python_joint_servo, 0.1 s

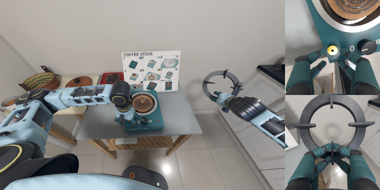R joints 41 69 -50 120 26 -62 155, 579 -321 149, 81 -13 -58, -16 -99 0, 0, tips 19 -7 131, 19 7 130, -19 8 130, -19 -7 130. L joints 64 53 -72 134 77 -98 169, 336 150 92, 0 0 -100, 2 -100 0, 32, tips 18 25 131, 19 -23 131, -19 -24 131, -19 24 131. Torso joints 711. Base. Head 14 48. Camera 130 18 560, 65 16 -74, 24 -97 0
right.servo_j([0.720, 1.207, -0.864, 2.087, 0.446, -1.085, 2.705])
right.gripper.move(0.000)
right.move_thumb(0.019, -0.007, 0.131)
right.move_index(0.019, 0.007, 0.130)
right.move_middle(-0.019, 0.008, 0.130)
right.move_ring(-0.019, -0.007, 0.130)
left.servo_j([1.113, 0.929, -1.253, 2.342, 1.337, -1.714, 2.947])
left.gripper.move(0.032)
left.move_thumb(0.018, 0.025, 0.131)
left.move_index(0.019, -0.023, 0.131)
left.move_middle(-0.019, -0.024, 0.131)
left.move_ring(-0.019, 0.024, 0.131)
torso.move(0.711)
base.move(0.000, 0.000, 0.000)
head.move(0.245, 0.837)

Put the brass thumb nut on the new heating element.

right.servo_j([0.717, 1.210, -0.864, 2.092, 0.437, -1.082, 2.712])
right.move_thumb(0.019, 0.023, 0.110)
right.move_index(0.019, -0.036, 0.087)
right.move_middle(-0.019, -0.035, 0.089)
right.move_ring(-0.019, 0.036, 0.090)
left.servo_j([1.098, 0.932, -1.266, 2.341, 1.310, -1.699, 2.944])
left.gripper.move(0.034)
left.move_thumb(0.019, 0.025, 0.132)
left.move_index(0.019, -0.025, 0.131)
left.move_middle(-0.019, -0.025, 0.131)
left.move_ring(-0.019, 0.025, 0.131)
